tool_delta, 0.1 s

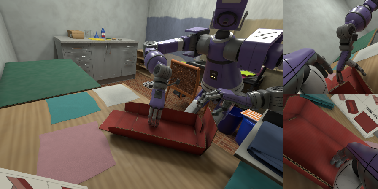R 108 387 511, 1 100 3, -24 3 -97, 85, tips 15 -3 124, 21 96 126, 4 97 125, -13 97 122. L 282 270 439, -57 81 14, 79 59 -20, 55, tips 15 -12 124, 21 -82 125, 4 -82 125, -12 -83 122. Base. Camera 406, 4 46 89, 100 -8 0

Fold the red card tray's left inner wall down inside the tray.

R500498506503500500501t501501500i500500500m500500501r500500500 L497495504500500500498t499499500m500499500r500500500 B500500500
